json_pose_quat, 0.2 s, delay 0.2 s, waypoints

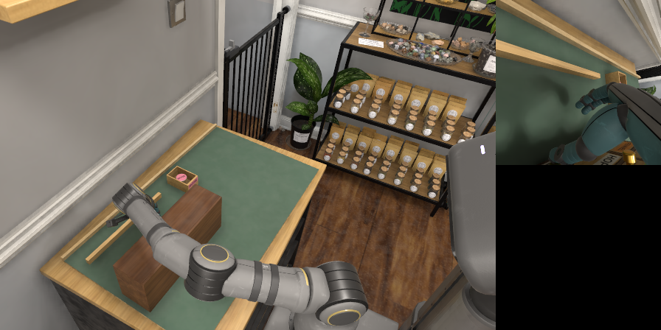R 597 -75 60, -32 -2 -95, 57 -80 -18, 64, tips 15 2 105, 18 79 106, 3 79 105. Base. Camera 100 429 939, 29 -68 -68, -89 -45 7
{"arm": {"position": [0.597, -0.075, 0.060], "rotation": [0.044, -0.935, -0.315, 0.157], "gripper": 0.064, "thumb": [0.015, 0.002, 0.105], "index": [0.018, 0.079, 0.106], "middle": [0.003, 0.079, 0.105]}, "base": [0.000, 0.000, 0.000]}

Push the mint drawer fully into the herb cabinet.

{"arm": {"position": [0.608, -0.092, 0.068], "rotation": [0.030, -0.953, -0.271, 0.132], "gripper": 0.075, "thumb": [0.010, -0.006, 0.104], "index": [0.018, 0.081, 0.106], "middle": [0.003, 0.081, 0.105]}}
